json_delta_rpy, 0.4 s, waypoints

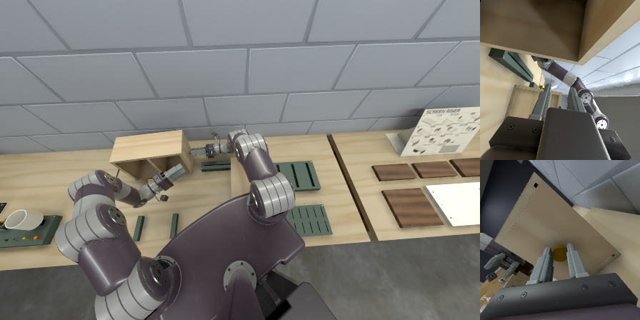R 564 -100 897, 44 90 0, 69 -34 -64, 29. L 453 1 972, 13 -99 0, 1 1 100, 34. Base. Head -34 60. Camera -1 -38 1679, 41 -28 -87, -57 -82 0

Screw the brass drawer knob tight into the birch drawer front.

{"right": {"position": {"x": -0.1, "y": -0.4, "z": -1.0}, "rotation": {"roll": 32.8, "pitch": 47.2, "yaw": 15.0}, "grip": 0.27}, "left": {"position": {"x": -0.1, "y": 0.1, "z": 0.1}, "rotation": {"roll": 0.0, "pitch": -0.1, "yaw": 0.0}}, "base": {"forward": 0.1, "left": 0.0, "turn_left": 0.0}}
